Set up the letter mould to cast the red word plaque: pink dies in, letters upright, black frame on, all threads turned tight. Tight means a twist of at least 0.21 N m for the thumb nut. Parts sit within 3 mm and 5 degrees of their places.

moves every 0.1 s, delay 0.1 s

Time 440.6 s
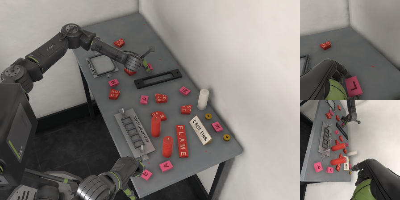C550 R491725357550587505514486598072t515488623i516605624m506544575r490540566l479539560e417708279 L499772531547586519538500408023t515480624i516427625m506456565r490459557l479459552e416715522

L499488496501502501500
L498480490502505502500e499489500
L497477478503508503500r500498499
L496477466505512504500
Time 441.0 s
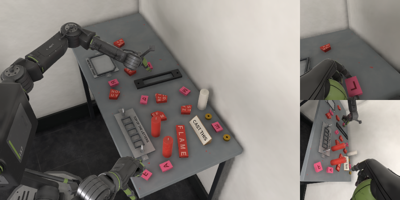C550 R491725357550587505514486598072t515488623i516605624m506544575r490540566l479539560e417708279 L499766528546587519534502406024t515480624i516427625m506455563r490458556l478458551e415712522

L494481457506514504500
L494486453506516503500
L494489453507517502500
L494490455507517502500e508492494
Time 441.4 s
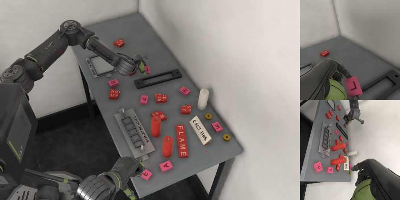C550 R491725357550587505514486598072t515488623i516605624m506544575r490540566l479539560e417708279 L497760512546587517515511402024t515480624i516427625m506455563r490457556l478458551e416710521

L494491457507517502500
L494492458507517501500
L494492459506517501500
L494492460505517501500e510493491
